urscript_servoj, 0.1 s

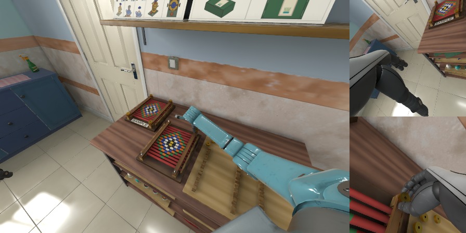R joints 39 25 -30 79 -1 -92 77, 560 -347 875, 0 0 -100, 52 -86 0, 19, tips 14 30 124, 24 64 125, 6 64 125. L joints 119 93 -104 143 68 -73 52, 366 336 1105, 0 0 -100, -100 0 0, 96, tips 15 12 123, 21 -106 124, 4 -106 125. Torso joints 367. Base. Head -22 41. Camera 127 -31 1431, 70 -28 -65, -37 -93 0
servoj([0.6812, 0.4309, -0.5307, 1.3742, -0.0104, -1.6018, 1.3497]) # right
rq_move(205) # right
set_thumb([0.014, 0.030, 0.124]) # right
set_index([0.024, 0.064, 0.125]) # right
set_middle([0.006, 0.064, 0.125]) # right
servoj([2.0714, 1.6308, -1.8234, 2.4871, 1.1863, -1.2743, 0.9123]) # left
rq_move(0) # left
set_thumb([0.015, 0.012, 0.123]) # left
set_index([0.021, -0.106, 0.124]) # left
set_middle([0.004, -0.106, 0.125]) # left
set_torso([0.367])
set_base([0.000, 0.000, 0.0000])
set_head([-0.3786, 0.7126])

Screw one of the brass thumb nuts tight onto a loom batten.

servoj([0.7699, 0.3293, -0.5175, 1.2010, -0.0860, -1.7320, 1.5531]) # right
rq_move(245) # right
set_thumb([0.019, 0.059, 0.112]) # right
set_index([0.021, 0.050, 0.120]) # right
set_middle([0.006, 0.050, 0.119]) # right
servoj([2.0719, 1.6295, -1.8230, 2.4859, 1.1875, -1.2747, 0.9123]) # left
set_base([0.000, 0.000, -0.0003])
set_head([-0.3769, 0.7124])
